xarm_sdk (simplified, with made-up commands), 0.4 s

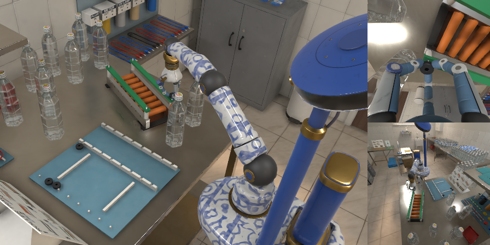R 605 -276 145, -5 -4 -100, 85 -53 -2, 22, tips 0 -21 146, 14 8 145, -19 10 146. Base. Camera -124 909 1200, 36 -66 -66, -83 -55 9
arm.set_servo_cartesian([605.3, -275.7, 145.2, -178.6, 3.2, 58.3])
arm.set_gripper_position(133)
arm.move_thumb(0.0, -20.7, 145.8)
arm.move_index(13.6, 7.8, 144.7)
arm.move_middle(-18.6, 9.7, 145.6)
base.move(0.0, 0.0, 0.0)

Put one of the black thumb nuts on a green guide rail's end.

arm.set_servo_cartesian([604.9, -277.7, 135.6, -178.7, 3.2, 58.3])
arm.set_gripper_position(41)
arm.move_thumb(0.0, -5.9, 139.2)
arm.move_index(0.3, -0.2, 137.4)
arm.move_middle(-0.6, -2.9, 134.6)
